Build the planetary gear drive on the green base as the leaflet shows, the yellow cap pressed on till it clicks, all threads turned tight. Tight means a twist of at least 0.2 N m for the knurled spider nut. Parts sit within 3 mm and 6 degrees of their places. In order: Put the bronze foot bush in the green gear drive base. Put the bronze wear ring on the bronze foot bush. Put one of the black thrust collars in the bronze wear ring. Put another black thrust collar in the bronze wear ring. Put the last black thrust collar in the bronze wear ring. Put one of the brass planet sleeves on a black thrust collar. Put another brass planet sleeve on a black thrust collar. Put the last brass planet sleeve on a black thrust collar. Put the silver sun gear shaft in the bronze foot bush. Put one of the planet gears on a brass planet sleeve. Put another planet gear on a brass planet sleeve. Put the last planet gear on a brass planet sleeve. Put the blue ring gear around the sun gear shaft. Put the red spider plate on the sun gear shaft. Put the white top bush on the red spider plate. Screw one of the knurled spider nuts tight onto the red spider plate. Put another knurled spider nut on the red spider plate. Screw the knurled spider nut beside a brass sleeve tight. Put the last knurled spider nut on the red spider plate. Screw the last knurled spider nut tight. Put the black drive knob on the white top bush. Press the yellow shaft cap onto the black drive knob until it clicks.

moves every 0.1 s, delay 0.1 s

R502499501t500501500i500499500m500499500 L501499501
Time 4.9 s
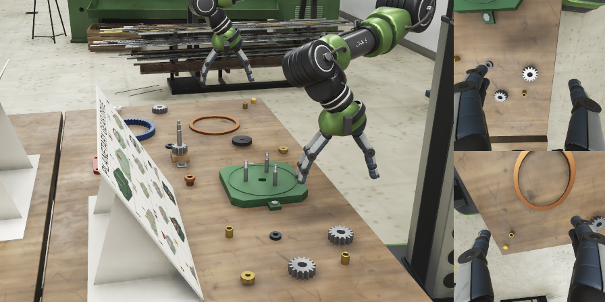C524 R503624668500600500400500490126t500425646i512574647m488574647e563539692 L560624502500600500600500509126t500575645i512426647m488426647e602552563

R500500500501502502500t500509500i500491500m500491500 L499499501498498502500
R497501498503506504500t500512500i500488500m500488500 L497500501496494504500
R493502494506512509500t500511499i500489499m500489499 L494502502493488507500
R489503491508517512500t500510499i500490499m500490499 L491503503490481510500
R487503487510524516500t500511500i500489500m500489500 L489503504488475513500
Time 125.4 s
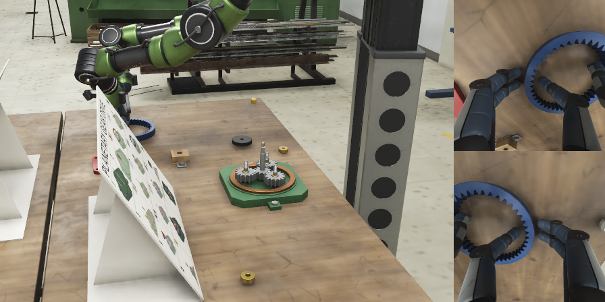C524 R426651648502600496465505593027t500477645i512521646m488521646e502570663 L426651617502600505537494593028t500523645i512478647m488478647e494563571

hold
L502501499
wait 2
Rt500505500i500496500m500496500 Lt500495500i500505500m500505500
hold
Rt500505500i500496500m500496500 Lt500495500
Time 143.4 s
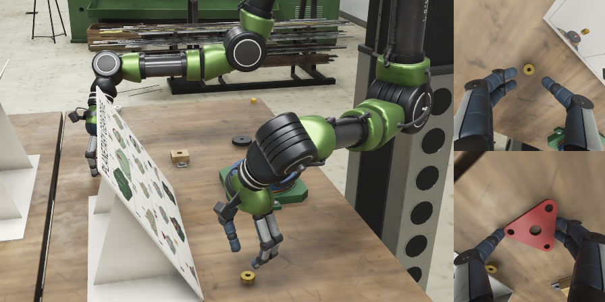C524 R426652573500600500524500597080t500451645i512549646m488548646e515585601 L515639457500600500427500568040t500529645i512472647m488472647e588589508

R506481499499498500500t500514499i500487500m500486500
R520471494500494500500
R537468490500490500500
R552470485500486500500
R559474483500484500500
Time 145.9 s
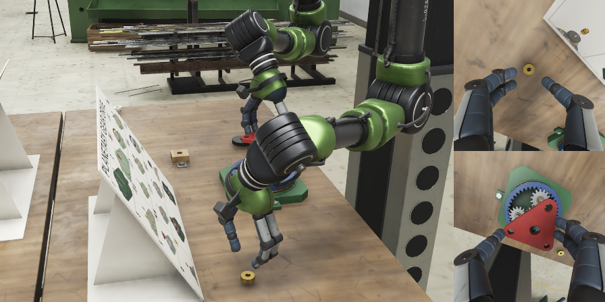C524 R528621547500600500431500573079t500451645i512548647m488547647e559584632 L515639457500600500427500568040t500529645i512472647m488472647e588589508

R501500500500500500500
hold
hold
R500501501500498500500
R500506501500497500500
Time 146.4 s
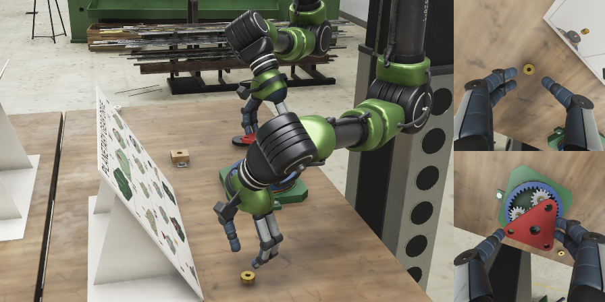C524 R528621547500600500431500572079t500451645i512548647m488547647e559584631 L515639457500600500427500568040t500529645i512472647m488472647e588589508

R500515501
R501524501
R501530501
R501528501
R501523501
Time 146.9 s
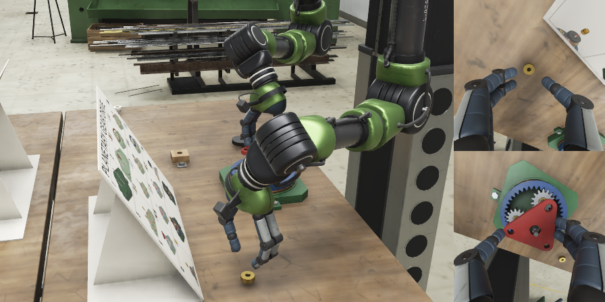C524 R528631547500600500430500571079t500451645i512548647m488547647e560583632 L515639457500600500427500568040t500529645i512472647m488472647e588589508

R501518500
R501515500
R500514500
R500513501
R501510501
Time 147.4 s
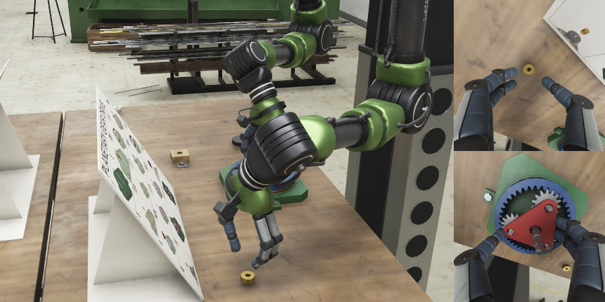C524 R528638547500600500430500571079t500451645i512548647m488547647e560583633 L515639457500600500427500568040t500529645i512472647m488472647e588589508

R501505500
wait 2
Rt500511500i500491500m500491500
Rt500504500i500497500m500497500
Rt500499500i500501500m500501500
Rt500498500i500502500m500502500
Rt500497500i500503500m500503500
Rt500496500i500504500m500504500
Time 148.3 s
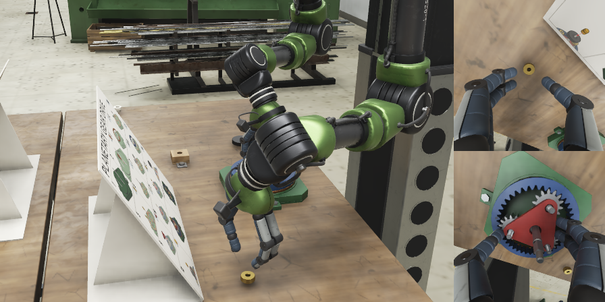C524 R528640547500600500430500571087t500448645i512552647m488551647e560583633 L516639457500600500427500568040t500529645i512472647m488472647e588589508

Ri500503500
Ri500501500
R501498501
R501489501
R500477501
R498463502500501500500
R494456505500502500500
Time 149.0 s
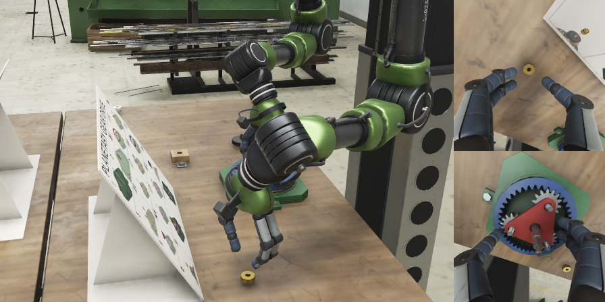C524 R528635547500600500430500571090t500446645i512553647m488553647e560583633 L515639457500600500427500568040t500529645i512472647m488472647e588589508

R481461516500507500500
R467473528500511500500
R455489538501516500500
R450500542501518500500
R447506544501519501500
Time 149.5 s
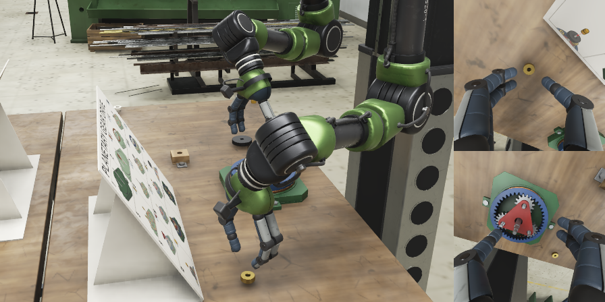C524 R515623556501600499440501580090t500446645i512553647m488553647e569583625 L516639457500600500427500568040t500529645i512472647m488472647e588589508

R446508545501519501500
R445508545501518501500
R446508546501518500500
R446508547501519500500
R447508548501519501500
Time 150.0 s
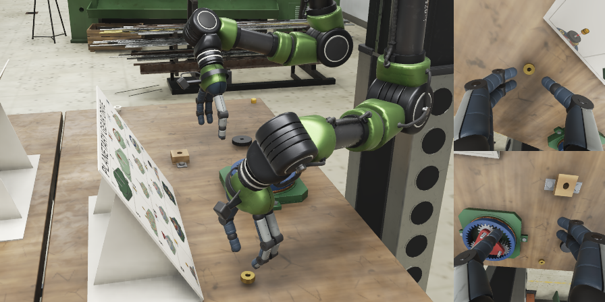C524 R492626574501600499465501594090t500446645i512553647m488553647e566586609 L516639457500600500427500568040t500529645i512472647m488472647e588589508

R448508549501519501500
R450508550501519501500
R451508551501519501500
R452508552501519501500
R454508554501520500500
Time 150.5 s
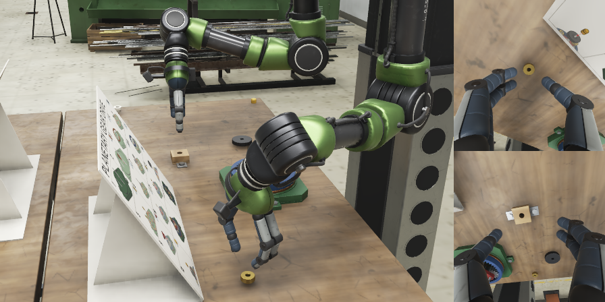C524 R469629594500600499492501600090t500446645i512553647m488553647e550589604 L515639457500600500427500568040t500529645i512472647m488472647e588589508

R456508555501520500500
R457508557501520500500
R459508558501519501500
R461508559501519501500
R462508559501519501500
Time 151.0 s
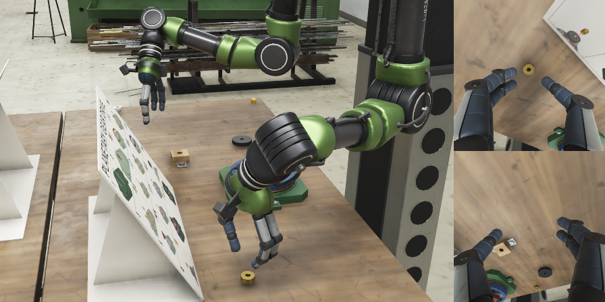C524 R449633618501600499521501598090t500446645i512553647m488553647e532588609 L515639457500600500427500568040t500529645i512472647m488472647e588589508

R463508560501519500500
R465507561501519500500
R467507562501519501500
R467507562501519501500
R468507562501519501500
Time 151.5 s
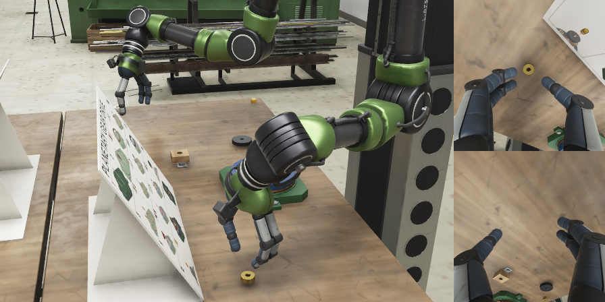C524 R433636643501600499548501588090t500446645i512553647m488553647e516584620 L515639457500600500427500568040t500529645i512472647m488472647e588589508

R468507562501519500500
R468507561501519500500
R470506558501518501500
R475505548501515501500
R482503536501511501500
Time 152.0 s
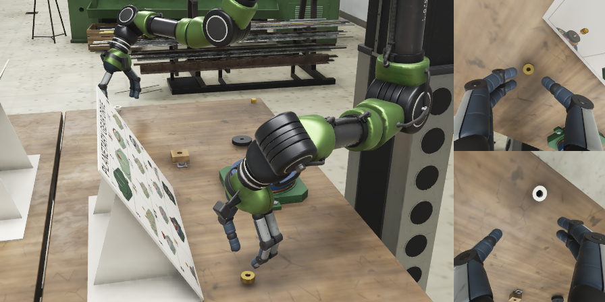C524 R418640669501600499570500572090t500446645i512553647m488553647e500573635 L515639457500600500427500568040t500529645i512472647m488472647e588589508

R490501521
hold
R499499501
hold
hold
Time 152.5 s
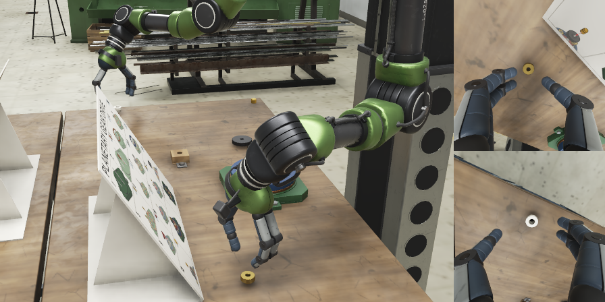C524 R414640676500600500575500566090t500446645i512553647m488553647e496569639 L515639457500600500427500568040t500529645i512472647m488472647e588589508

hold
hold
R501500500t500505500i500496500m500496500
R502501500t500513500i500488500m500488500
R502503500t500513500i500488500m500488500
R502504500t500512500i500488500m500488500
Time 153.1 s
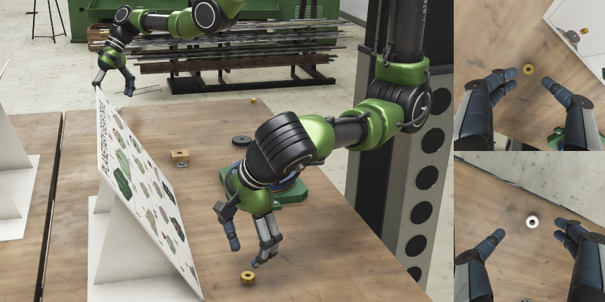C524 R414641676500600500575500566071t500456645i512544647m488544647e496569639 L515639457500600500427500568040t500529645i512472647m488472647e588589508

R502505500t500512500i500488500m500488500
R502506501t500512500i500488500m500488500
R503506501t500502500i500498500m500498500
R503507501t500507499i500495499m500495499
R502511500t500501500i500499500m500499500
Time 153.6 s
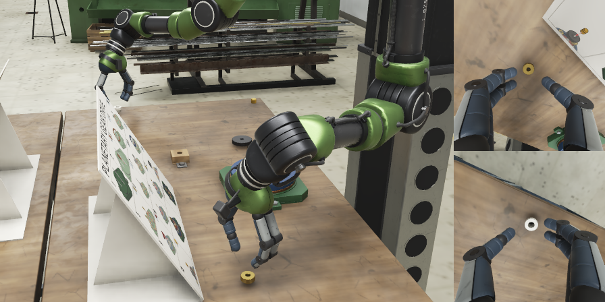C524 R414644677500600500575500566047t500468645i512532647m488532646e496569639 L515639457500600500427500568040t500529645i512472647m488472647e588589508

R502514500t500506499i500495499m500495499
R501515500t500501500i500497500m500498500
R501512500t500503500m500498500
R501507499t500507498i500495499m500495499
Rt500501500i500499500m500499500
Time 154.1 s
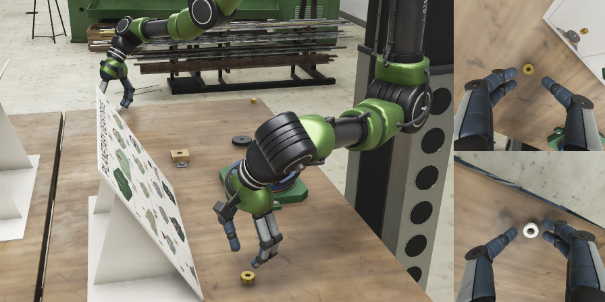C524 R414650677500600500575500566036t500474644i512527646m488528646e494567641 L515639457500600500427500568040t500529645i512472647m488472647e588589508

Rt500497501i500501501m500500501
Ri500502501
hold
hold
Rt500505500i500495500m500495500
Rt500505500
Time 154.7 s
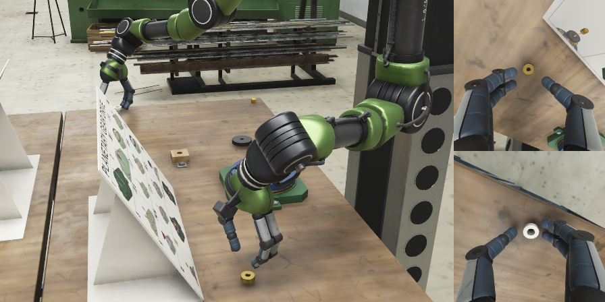C524 R414650677500600500575500566037t500472645i512527647m488527647e494567641 L515639457500600500427500568040t500529645i512472647m488472647e588589508

Rt500505500i500495500m500495500
Rt500505500i500495500m500495500
Rt500505500i500495500m500495500
Rt500505500i500495500m500495500
Rt500505500i500495500m500495500
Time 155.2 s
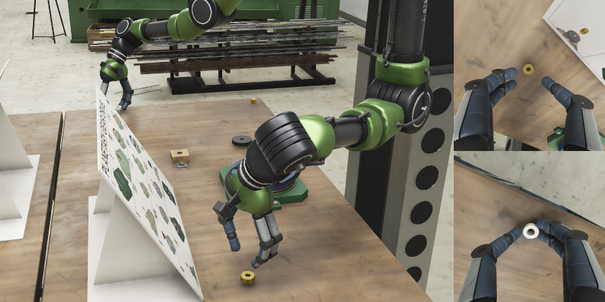C524 R414650677500600500575500566021t500481645i512519647m488519647e494567641 L515639457500600500427500568040t500529645i512472647m488472647e588589508

Rt500502500i500495500m500494500
Ri500498499m500498499
Rt500506498i500496498m500496498
Rt500511496i500494497m500493497
Rt500512495i500493497m500492497
R501493499i500492498m500491497
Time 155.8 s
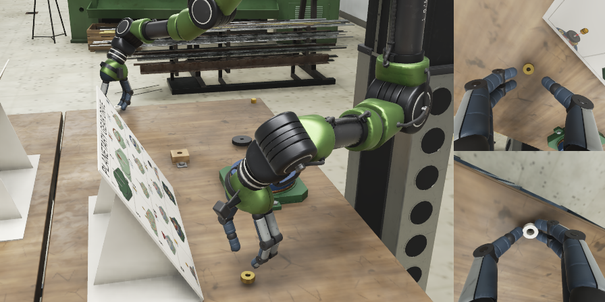C524 R414650677500600500575500566018t500483645i512517646m488517647e494567641 L515639457500600500427500568040t500529645i512472647m488472647e588589508

R502483498
R508475487500496500500t500509497
R517474470500491500500i500491497
R526478453500486500500
R531483443500482500500
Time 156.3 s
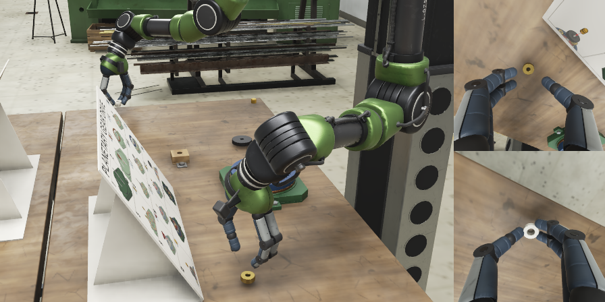C524 R417643671500600500571500571017t500483645i512517647m488517647e502575633 L515639457500600500427500568040t500529645i512472647m488472647e588589508

R533487439500481500500
R533489437500480500500
R534490437500480499500
R534490437499480499500
R534491437499480499500
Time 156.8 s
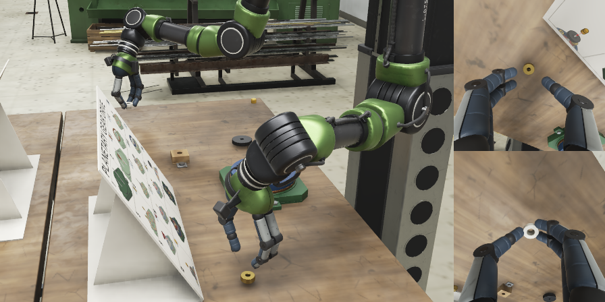C524 R432638646499600501548499588017t500483645i512517647m488517647e518585618 L515639457500600500427500568040t500529645i512472647m488472647e588589508

R535491437499480499500
R537491438499479499500
R538490440499479500500
R540490441499480500500
R541490442499480500500
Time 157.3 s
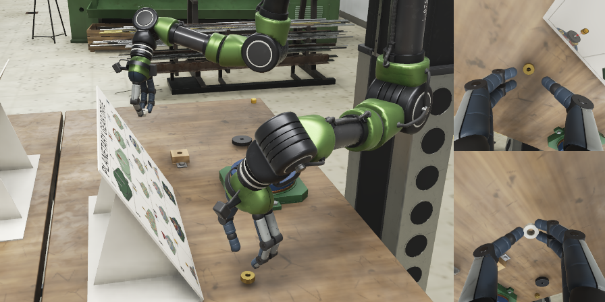C524 R448634620500600501520499598017t500483645i512517647m488517647e534589608 L515639457500600500427500568040t500529645i512472647m488472647e588589508

R543490444499480499500
R544491445499479499500
R546491446499479499500
R548491447499480500500
R549490449499480500500
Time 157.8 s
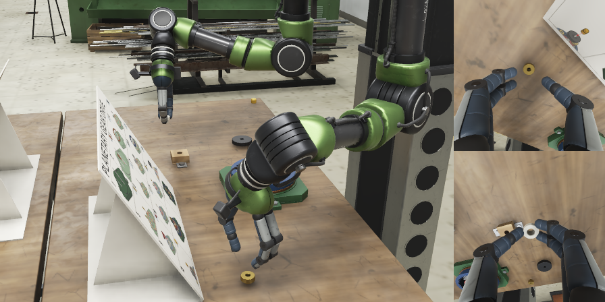C524 R467630596500600501490499599017t500483645i512517647m488517647e552589604 L515639457500600500427500568040t500529645i512472647m488472647e588589508

R551490451499480500500
R552491452499480499500
R553491454499480499500
R554491455499480499500
R555491456499480499500
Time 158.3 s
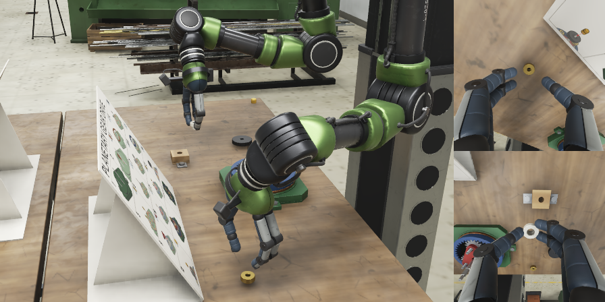C524 R489625576500600501461499592017t500483645i512517647m488517647e566586611 L515639457500600500427500568040t500529645i512472647m488472647e588589508

R555491456499480499500
R555491456499480499500
R555491456499480500500
R554491456499481499500
R548492461499483499500
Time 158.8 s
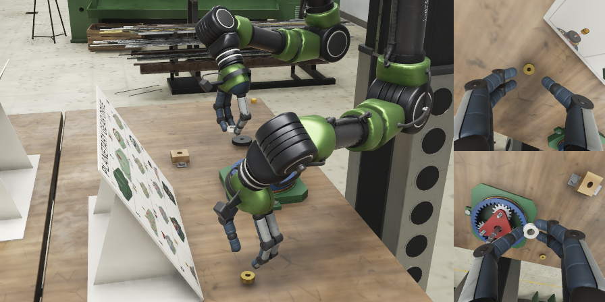C524 R513621558499600501436498577017t500483645i512517647m488517647e566584626 L516639457500600500427500568040t500529645i512472647m488472647e588589508

R538494469499486499500
R526496479499491499500
R514498489499495499500
hold
hold
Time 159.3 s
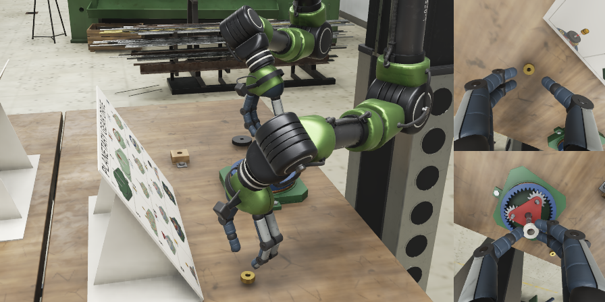C524 R526619548500600501424499565017t500483645i512517647m488517647e559585629 L515639457500600500427500568040t500529645i512472647m488472647e588589508

R501500500
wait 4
R500500500
hold
hold
hold
R501503501 L500512500
R501505502 L500524501
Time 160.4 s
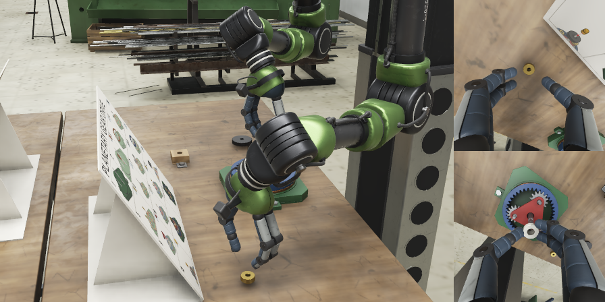C524 R526620548500600500424500565017t500483645i512517647m488517647e559585629 L515640457500600500427500568040t500529645i512472647m488472647e588589508

R501510502 L500529501
R500513501 L501525501500500500500
R501520501 L501518500
R501526501 L501513500
R501530501 L500508501
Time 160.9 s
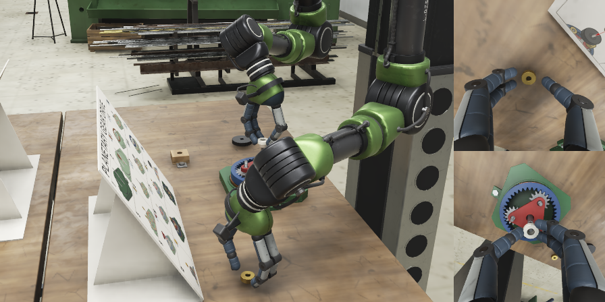C524 R526627548500600501424500565017t500483645i512517647m488517647e560584630 L515650457500600500427500568040t500529645i512472647m488472647e588589507

R501531500
R501527501
R501520501
R501511501
hold
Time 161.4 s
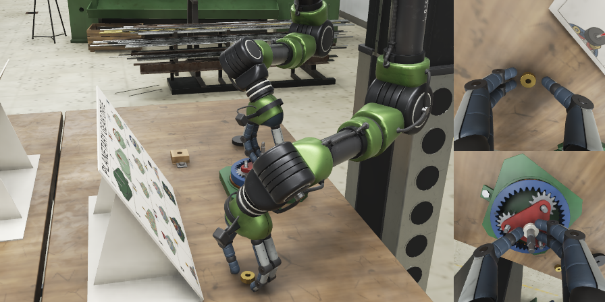C524 R526637548500600500424500565017t500483645i512517647m488517647e561584631 L515651457500600500427500568040t500529645i512472647m488472647e588589507

hold
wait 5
Rt500504499i500495499m500495499 Lt500495500i500505500m500506500
Rt500499500i500499500m500499500
Rt500499500i500502500m500502500 Li500505500m500506500
Rt500498500i500503500m500503500 Lt500496500i500505500m500506500
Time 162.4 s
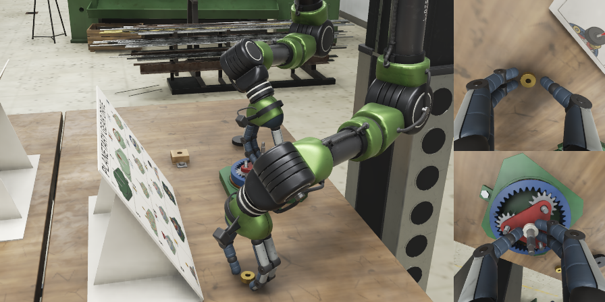C524 R526637548500600500424500565019t500481645i512517647m488518647e561584631 L515651457500600500427500568032t500525645i512476647m488476647e588589507

Rt500497500i500504500m500504500 Lt500496500i500505500m500506500
Rt500495500i500505500m500505500 Lt500496500i500505500m500506500
Rt500494500i500506500m500505500 Lt500496500i500506500m500506500
Rt500494500i500506500m500505500 Lt500496501i500506500m500506500
Rt500495501 Lt500501500i500506499m500501499
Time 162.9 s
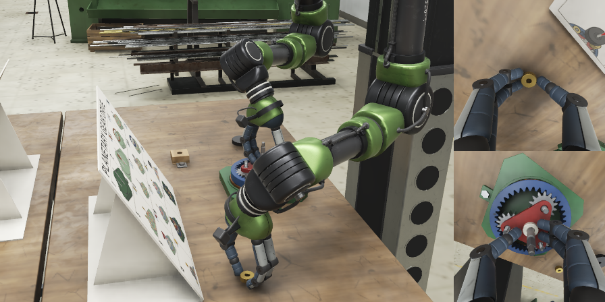C524 R526637548500600500424500565028t500477645i512522646m488522646e561584631 L515651457500600500427500568020t500520646i512483647m488483647e588589507

Rt500495501i500503501m500504501 Lt500496498i500503498m500504498
R501501500m500503501 Lt500492496i500505497m500507497
Rt500499500i500500501m500499500 Lt500491497i500504498m500506498
Rt500504499i500497499m500496499
Rt500506499i500495499m500495499
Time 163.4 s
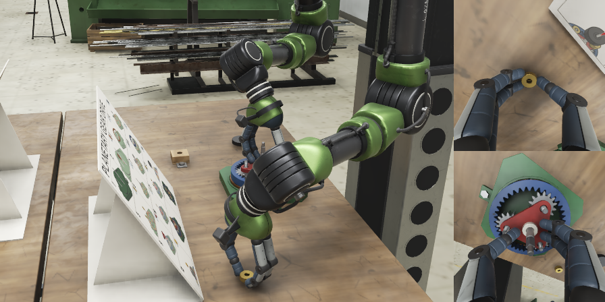C524 R526637548500600500424500565031t500477645i512524646m488524646e561584631 L515651457500600500427500568018t500519645i512484646m488485647e588589507

R501495500 L501493501i500505498
R501484500t500496502i500501501m500502501 L501483502500501500500i500506498m500507498
R499469501t500494502 L503475513500505500500
R498457501500502500500 L507473531500512500500t500492498
R489457505500510500500 L512476548500519500500
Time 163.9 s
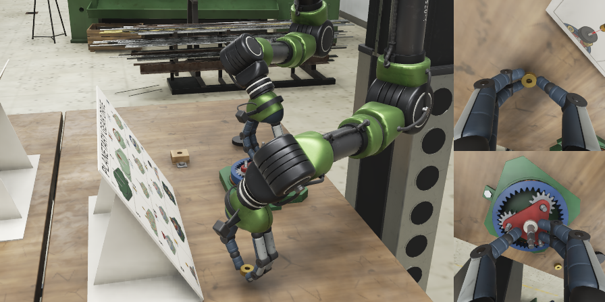C524 R526631548500600500424500565029t500477646i512523646m488523646e560584630 L516646460500600500429500570018t500519645i512484646m488485647e590588509

R476469511501522499500 L515480559500524500500
R464485516501532498500 L517484564500527500500t500491497i500507498m500508497
R456499519502538498500 L517486566501528500500t500490497i500508498m500509497
R453508520501541498500 L517487566501528500500
R451512520501542498500 L517487566501527500500
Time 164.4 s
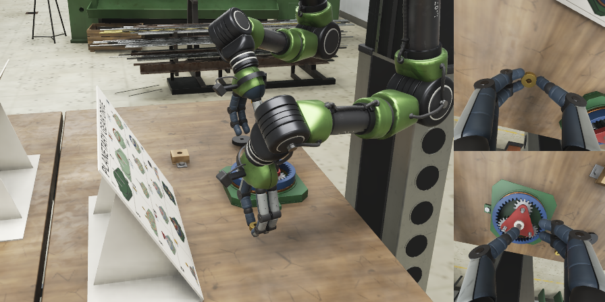C524 R513622553503600501454500589031t500475646i512523646m488523646e566584624 L521638485500600499459501591017t500519645i512484647m488485647e604586513

R448514518501542498500 L517487566501527500500i500508497
R445514516501542498500 L517487566501527500500
R440516511501542498500 L516488567501528500500
R436517506500541499500 L516490567501528500500
R433517500500538500500 L516493567502528499500
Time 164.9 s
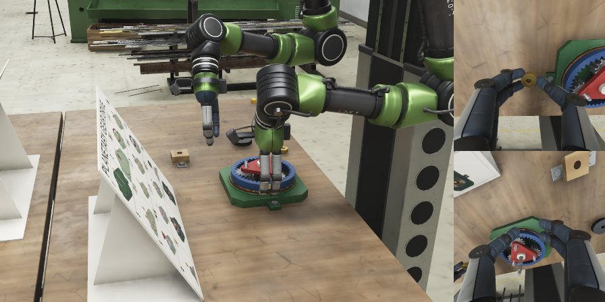C524 R490628559508600499515500599031t500475646i512523646m488523646e562587614 L527632514500600499498501600017t500519645i512484647m488485647e613584503

R432517494500534500500 L516495565502527499500
R432517489500530500500 L514497558502524499500
R433517484500527501500 L511499547501519500500
R435516481500523501500 L508500532501513500500
R437516478500520501500 L505500518
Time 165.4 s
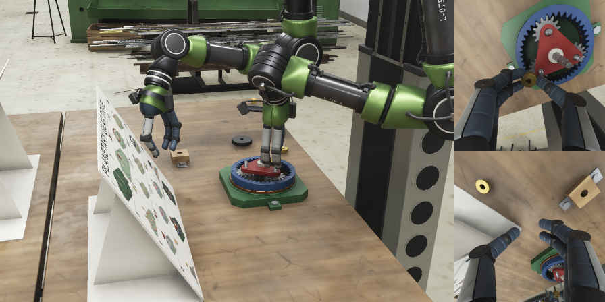C524 R461635554508600495559500581031t500475646i512523646m488523646e543589605 L532631539500600499533501594017t500519645i512484647m488485647e606586492

R445513479500517501500
R457511482500513501500
R472507487500508502500
R486503493
hold
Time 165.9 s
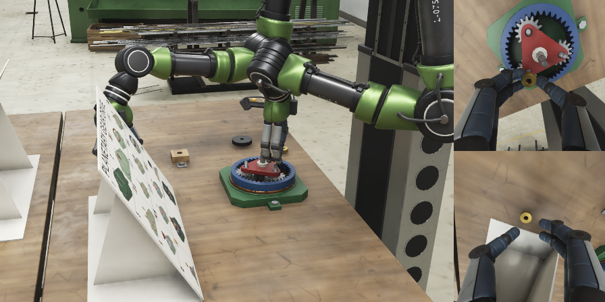C524 R441640546506600493574500567031t500475646i512523646m488523646e529588598 L533631541500600500537500593017t500519645i512484647m488485647e605586492

R500499499500501501500
hold
hold
R500500500
Rt500496500i500504500m500504500
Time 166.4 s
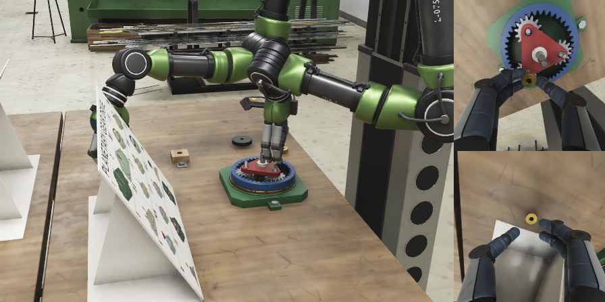C524 R440640546506600493575500566031t500475646i512523646m488523646e528588598 L533631542500600500537500593017t500519645i512484647m488485647e605586492

Rm500505500 L500502499
Rt500496500i500504500 L500504499500501500500
L501507499
R501498501 L501509500
L501510500
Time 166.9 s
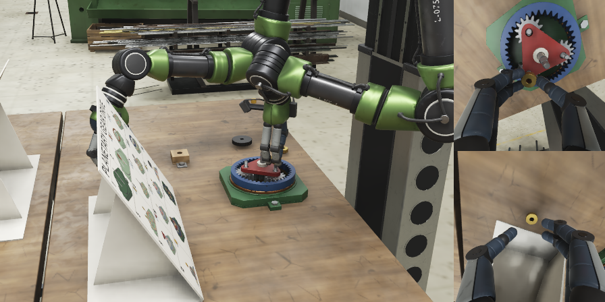C524 R440640546505600493575500566040t500471646i512528647m488528647e528588598 L533633541500600500538500593017t500519645i512484647m488485647e605586492

L501510500
R501499500 L501507500
hold
hold
hold
Lt500495498i500504499m500504499
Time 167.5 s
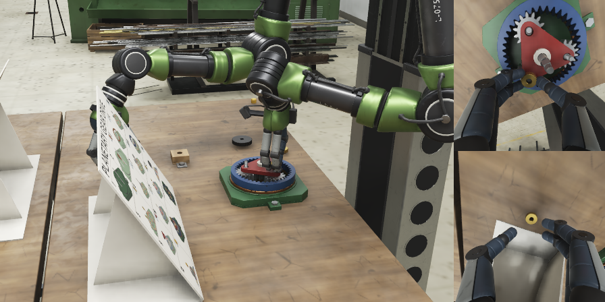C524 R440640546505600493575500566040t500471646i512528647m488528647e528588598 L533636541500600500538500593020t500521645i512483647m488483647e606586492

Lt500499500i500501500m500501500
Lt500501500i500498500m500498500
Lt500503500i500497500m500497500
Lt500504500i500496500m500496500
hold
Lt500501500i500497500m500496500
hold
L495499499t500499500
L484498495i500499500
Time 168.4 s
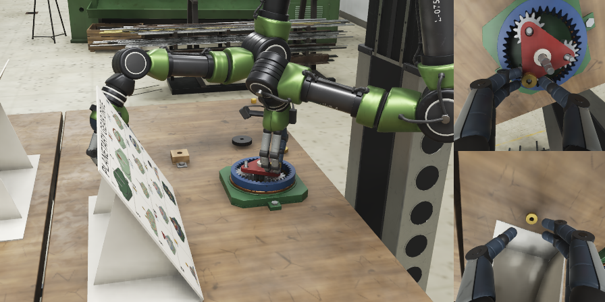C524 R440640546505600493575500566040t500471646i512528647m488528647e528588598 L532636541500600500538500593028t500523645i512479647m488478647e605586492

L485498492
L497498492
L513500491
L522500488t500495499
L526500494t500492498
